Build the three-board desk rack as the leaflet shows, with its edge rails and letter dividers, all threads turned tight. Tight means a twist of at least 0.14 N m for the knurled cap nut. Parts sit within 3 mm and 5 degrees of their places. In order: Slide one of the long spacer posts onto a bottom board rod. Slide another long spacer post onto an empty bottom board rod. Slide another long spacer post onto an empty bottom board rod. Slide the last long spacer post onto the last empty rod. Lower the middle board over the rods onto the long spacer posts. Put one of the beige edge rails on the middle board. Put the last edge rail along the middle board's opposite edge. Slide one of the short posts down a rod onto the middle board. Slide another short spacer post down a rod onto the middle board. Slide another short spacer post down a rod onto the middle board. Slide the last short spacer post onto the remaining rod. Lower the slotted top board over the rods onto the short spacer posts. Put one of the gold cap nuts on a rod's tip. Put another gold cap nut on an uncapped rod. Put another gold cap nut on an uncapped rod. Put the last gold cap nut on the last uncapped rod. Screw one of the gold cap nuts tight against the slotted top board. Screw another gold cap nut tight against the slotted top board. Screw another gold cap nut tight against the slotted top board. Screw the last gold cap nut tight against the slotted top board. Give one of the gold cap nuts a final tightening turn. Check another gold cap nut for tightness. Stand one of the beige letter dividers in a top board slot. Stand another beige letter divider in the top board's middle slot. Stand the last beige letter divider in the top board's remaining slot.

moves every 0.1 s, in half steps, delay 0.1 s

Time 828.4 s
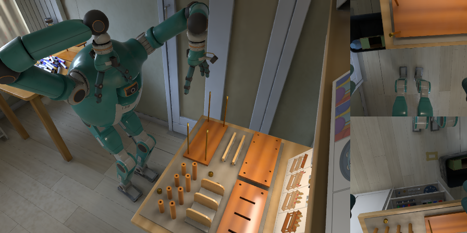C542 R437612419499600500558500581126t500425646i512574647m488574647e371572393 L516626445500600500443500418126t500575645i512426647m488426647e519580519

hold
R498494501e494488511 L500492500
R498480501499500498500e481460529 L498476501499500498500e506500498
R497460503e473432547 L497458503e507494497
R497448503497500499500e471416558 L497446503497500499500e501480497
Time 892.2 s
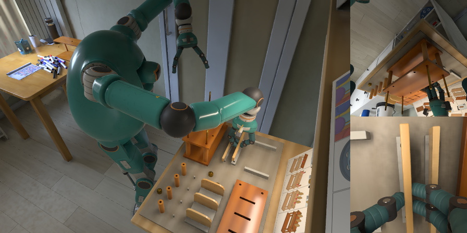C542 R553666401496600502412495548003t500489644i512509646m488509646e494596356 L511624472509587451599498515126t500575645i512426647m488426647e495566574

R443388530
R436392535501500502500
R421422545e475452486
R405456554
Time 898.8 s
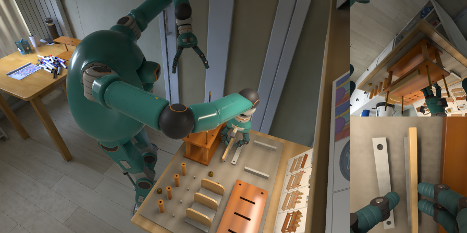C542 R548675403490599505412488547021t500480645i512519646m488518646e495600357 L511624472509587451599498515126t500575645i512426647m488426647e495566574

R491520505
R497508503
hold
R500500500
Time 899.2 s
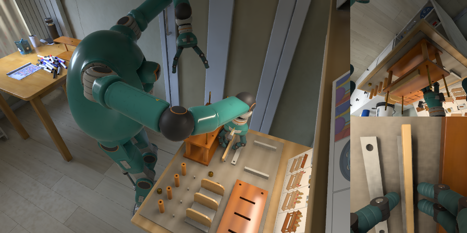C542 R546677404489599506412488547021t500480645i512519646m488518646e494601357 L511624472509587451599498515126t500575645i512426647m488426647e495566574

hold
Rt500504500i500496500m500496500
Rt500505500
Rt500505500i500495500m500496500
Rt500505500i500495500m500496500
Rt500505500i500495500m500496500
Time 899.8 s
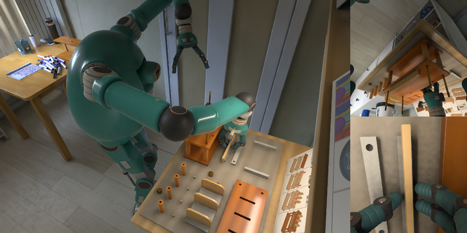C542 R546677404489599506412488547013t500485645i512514646m488515646e494601357 L511624472509587451599498515126t500575645i512426647m488426647e495566574

Rt500505500i500495500m500496500
Rt500505500i500495500m500495500
Rt500500499i500500499m500498500
Rt500511495i500491496m500492497
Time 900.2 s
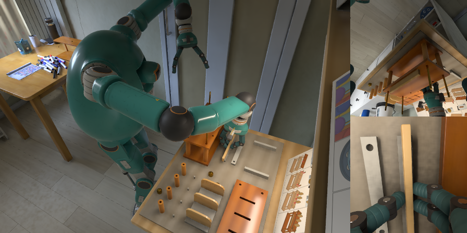C542 R546677404489599506412488547006t500488646i512511647m488511647e494601357 L511624472509587451599498515126t500575645i512426647m488426647e495566574

Rt500522488i500483492m500484492
R500500500t500530482i500477488m500478488
R500494500
R500488500
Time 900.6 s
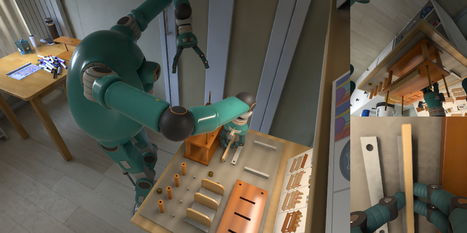C542 R547677404489599505412488547003t500490645i512510646m488510646e494601356 L511624472509587451599498515126t500575645i512426647m488426647e495566574

R500486500t500527483
R502488499
R509490496
R516488492
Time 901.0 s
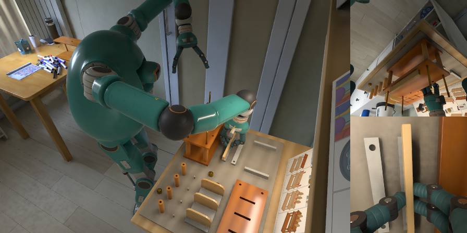C542 R547674404490599505412488547003t500491645i512510646m488510646e494599356 L511624472509587451599498515126t500575645i512426647m488426647e495566574

R523476487
R525458486
R504430499499500498500
R476408511499500496500
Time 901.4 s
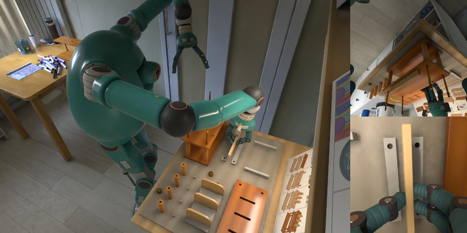C542 R551665402490599506412488547003t500491645i512510646m488510646e495596357 L511624472509587451599498515126t500575645i512426647m488426647e495566574

R459396520498500494500
R452402525497502497500
R451432528497502499500
R451470528499500498500
